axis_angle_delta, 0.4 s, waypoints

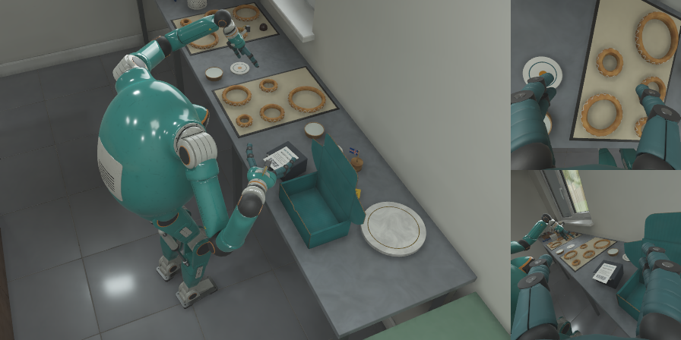R 191 -402 312, 80 59 -11, 56 -80 -19, 126, tips 0 -75 146, 12 74 147, -12 74 147. L 578 234 138, 38 -23 -89, -10 -97 21, 120, tips 0 69 145, 12 -68 147, -12 -68 147. Base. Camera -563 -1277 1548, 41 52 -75, 79 -61 1

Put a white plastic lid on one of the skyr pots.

right position: 0.0 0.0 0.0
left position: 3.8 9.4 -5.9; rotation: 0.29 0.77 0.56 29.6; gripper: 12.0; thumb: 0.0 0.0 0.0; index: 0.0 0.0 0.0; middle: 0.0 0.0 0.0
